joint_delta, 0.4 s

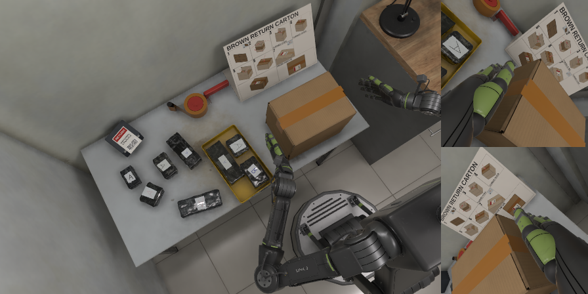R joints 14 55 -21 130 46 -49 124, 465 -149 283, 34 91 -23, 75 -41 -51, 29, tips 55 104 74, 27 142 100, 4 153 102, -17 145 97, -39 121 88. L joints 9 57 -20 128 48 -44 120, 462 163 255, 33 -91 -24, -74 -40 53, 29, tips 55 -104 74, 27 -143 97, 4 -153 102, -17 -144 98, -40 -123 85. Torso joints 457. Base. Camera 214 516 1482, 28 -8 -96, -48 -87 -6

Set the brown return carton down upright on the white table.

R442481474460443571482501t500500500i500502496m500499501r500500500l500502497 L477487490480480527485501t500500500i500500500m500500501r500500500 B500500500
